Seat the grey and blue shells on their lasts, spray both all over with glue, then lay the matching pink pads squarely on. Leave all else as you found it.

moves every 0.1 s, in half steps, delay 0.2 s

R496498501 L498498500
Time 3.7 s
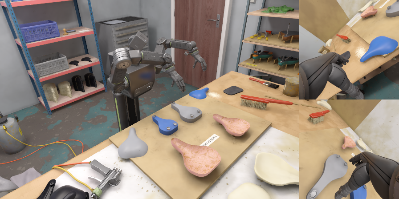C531 R537655540500600500573500431081t513490603i518589604m503590605r489590602l476588586e454594520 L593667644500600500427500569081t513510603i518411604m503410605r489410602l476412586e520629708

hold
Li499500500m500508500r500503501
Li497500500m500529494r500520500l501510505
R498500498 Li496500500m501547476r501549484l504536503
Li496500500m502543464r502552462l506553484
Lm502525467r502535457l505544462
Lm501508481
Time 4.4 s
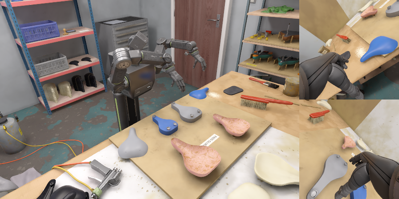C531 R537655540500600500573500431081t513490603i518589604m503590605r489590602l476588586e454594520 L593667644500600500427500569073t513510603i515411604m503439599r490432602l478424591e520629708

Lm500502492
Lm500500495l500499492
R493498497 L497500496t500497501i500504501r500499496
R486500488 L500506488498504500500t500492501i500509498
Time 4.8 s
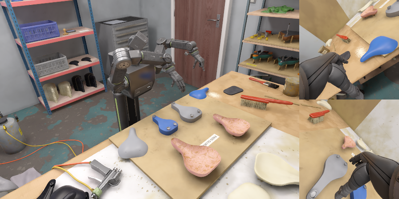C531 R537655540500600500573500431081t513490603i518589604m503590605r489590602l476588586e454594520 L593667644500600500427500569060t513511603i513412604m505464566r492467559l482468554e520629708

R471502472502498502500 L508518472494510501500t500489497i500512492
R449504448503496504500 L516532453492516501500t500489493i500510490
R426506423505496505500e417522443 L527548429490518502500t500489487i500507487
R407508402505494507500e393534433 L535560407492514499500t500493491i500503494
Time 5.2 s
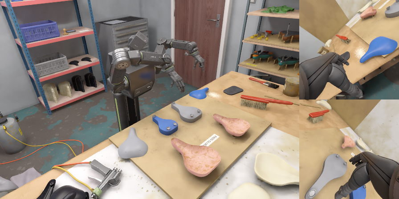C531 R535655538500600500573500432081t513490603i518589604m503590605r489590602l476588586e453594519 L593668642499600499429500570048t513503604i513423604m505463563r492466556l482467550e522629708

R395510392505494507500e377546429 L539568396t500495494i500502496
R388512385505494507500e369560433 L538568396500498498500t499497500i500503500m500500499
R385512383506494509500e367570441 L533560405504490497500t500501500i500500499
R383512382506494509500e368580451 L526546427506486497500t500500499
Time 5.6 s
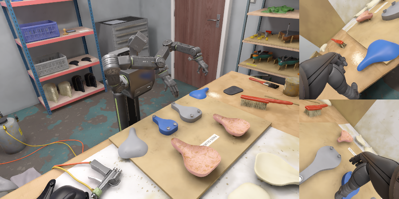C531 R523657525497600503575505434081t513490603i518589604m503590605r489590602l476588586e437599508 L599677629498600495435503576033t513492593i513430592m505463563r492466556l482467550e535633704

R383512382506494509500e374588460 L518530448503488495500t500500497i500499499
R383512382506494509500e380592471 L510516472t500499498
R383512382506494509500e391598480 Lm500500501
R383512382506492509500e403596490
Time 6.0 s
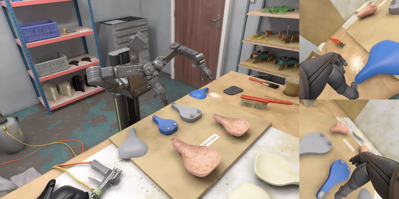C531 R505659506492600506577510437081t513490603i518589604m503590605r489590602l476588586e416611500 L604686616499600497431501572032t513492592i513430591m505463562r492466556l482467550e548639698

R387512383506492509500 L498498500500498500500
R394512390506494509500 L498498500
R405512404506496509500e448558507
R425508425503496508500e463532510
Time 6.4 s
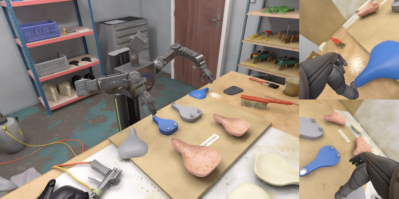C531 R486660487488599509579515440081t513490603i518589604m503590605r489590602l476588586e398627497 L604687615500600497430502571032t513491591i513430591m505463563r492466556l482467550e550641697

R447504448e477514510
R471500470e487500508
Re496498503
hold
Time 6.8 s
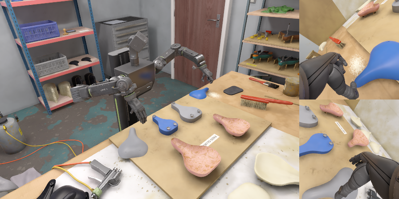C531 R474662474484598512580520443081t513490603i518589604m503590605r489590602l476588586e391635498 L604687614500600497429502571032t513491591i513430591m505463563r492466556l482467550e550641697

hold
R496500501500500500500
hold
hold
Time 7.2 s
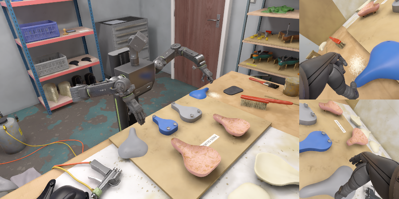C531 R472662472484598512580520443081t513490603i518589604m503590605r489590602l476588586e390634499 L604687615500600497429502571032t513491591i513430591m505463563r492466556l482467550e550640697

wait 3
R498496502
L496498503
hold
hold
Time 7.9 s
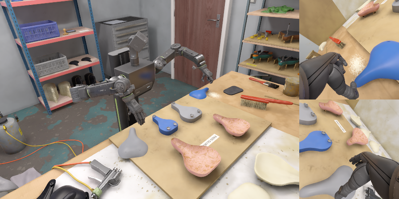C531 R472662472484598512580520443081t513490603i518589604m503590605r489590602l476588586e390635499 L604687615500600497429502571032t513491591i513430591m505463563r492466556l482467550e550640697

hold
L500514500
L500530500
L500556502
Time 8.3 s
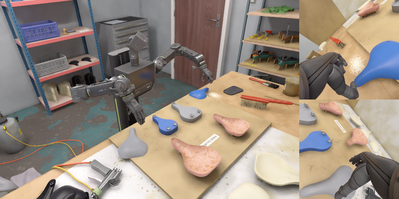C531 R472662472484598512580520443081t513490603i518589604m503590605r489590602l476588586e390635499 L604687615500600497429502571032t513491591i513430591m505463563r492466556l482467550e550640697

L500574502
L500578502
L498568500
L498548500
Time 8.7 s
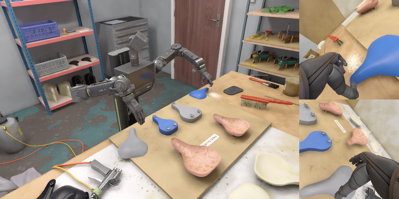C531 R472662472484598512580520443081t513490603i518589604m503590605r489590602l476588586e390635499 L605696615500600497429502571032t513491591i513430591m505463563r492466556l482467550e551641697

L498530502502500498500
L498516502
hold
L498502500500500500500
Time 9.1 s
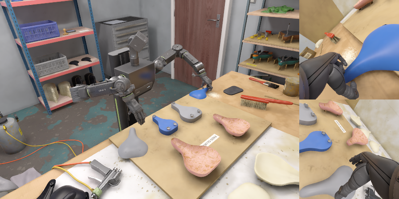C531 R472662472484598512580520443081t513490603i518589604m503590605r489590602l476588586e390635499 L605703615500600498429502571032t513491591i513430591m505463563r492466556l482467550e552642696

hold
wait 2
Lt500495499i500505500
hold
Li500505500
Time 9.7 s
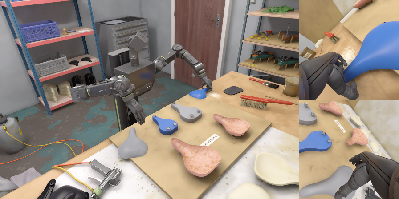C531 R472662472484598512580520443081t513490603i518589604m503590605r489590602l476588586e390635499 L605704615500600498429502571032t513491591i513430591m505463563r492466556l482467550e552643696

Lt501496500i501505500
Li501505500
Lt501497500i501505500
Lt500498500i500505500
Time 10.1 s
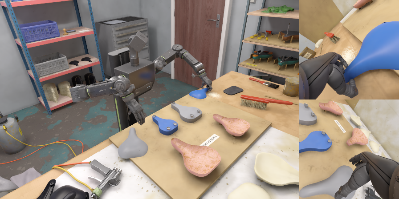C531 R472662472484598512580520443081t513490603i518589604m503590605r489590602l476588586e390635499 L605704615500600498429502571023t513485590i514437591m505463563r492466556l482467550e552643696

Lt500498500i500505500
Li500503499m500500499
Lt500498499i500503498m500500498r500500499l500500499
L498496502t501495499i501505498m500500497r500500498l500500498
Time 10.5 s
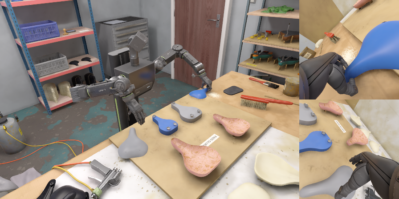C531 R472662472484598512580520443081t513490603i518589604m503590605r489590602l476588586e390635499 L605704615500600498429502571018t514483590i514442592m505463563r492466556l482467550e552643696

L498494500t500494499i501506498r500500497
L498488500i501507498m500500497l501500498
L498482500t500494498i501508497r500500498l501500498
L498468502496500503500t500494498i501509497m500500497r500499498
L498452502491500508500t500497499i501506498m500500499l500499499
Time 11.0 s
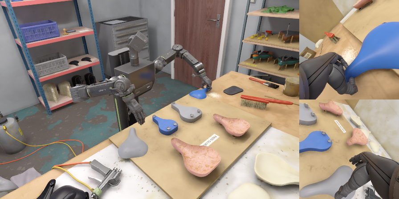C531 R472662472484598512580520443081t513490603i518589604m503590605r489590602l476588586e390635499 L605703615500600498429502571017t514482590i514442592m505463560r492466553l482467548e552642696

L498432502483500517500
L498412502476500524500
L498410500472500529500m500500501r500500501
L498420500474500525500
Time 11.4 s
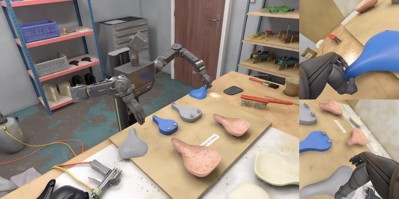C531 R472662472484598512580520443081t513490603i518589604m503590605r489590602l476588586e390635499 L604697615497600494429502570016t514481591i514442592m505463557r492466551l482467547e551641697

L496442501479500520500m500500501l500500501
R498500500
L498484500m500500501
L498494500
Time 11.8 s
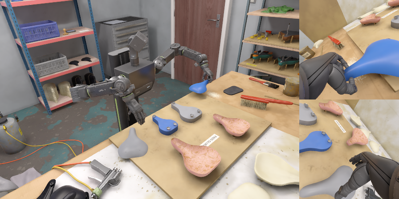C531 R472662472484598512580520443081t513490603i518589604m503590605r489590602l476588586e390635499 L604684614483597481429501570016t513481591i514442592m505463558r492466552l482466547e549640698

hold
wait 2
R498494502 L498494502
R498488502e500484502 L498486502e502496500
R498476500e500474502 L498476500e502484500
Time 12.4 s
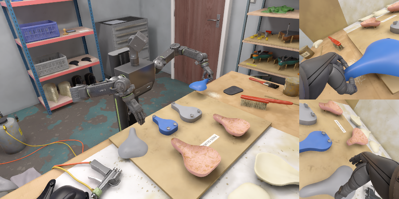C531 R472662472484598512580520443081t513490603i518589604m503590605r489590602l476588586e390635499 L604683614481596478429501570016t513481591i514442592m505463559r492466552l482466547e549640698

R496466501e500462502 L498466500e502470500
R496456501e500454500 L498456500e502458500
R498446500e500446500 L498446500e502448500
R498438502e502440500 L498436500e500444500
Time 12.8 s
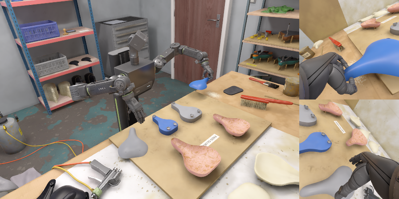C531 R472659472484598512580520443081t513490603i518589604m503590605r489590602l476588586e390632499 L604680614481596478429501570016t513481591i514442592m505463559r492466552l482466547e549638698

R498432502e504438499 L498430502e500444500
R498434502e502440500 L498434502e500444500
R498436500e502440500 L498436502e500444500
R498440500e502440500 L498440500e502444500
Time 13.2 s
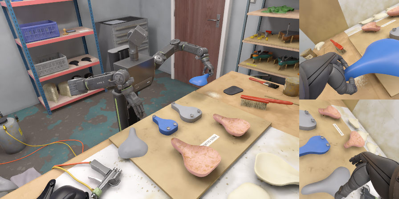C531 R472650472484598512580520443081t513490603i518589604m503590605r489590602l476588586e390623499 L604670614481596478429501570016t513481591i514442592m505463559r492466552l482466547e549630698

R498440500e500440500 L498440500e502444500
R498440500e500440500 L498440500e502442500
R498440500e500440500 L498438500e500440500
R496442501e500442500 L498440500e500442500
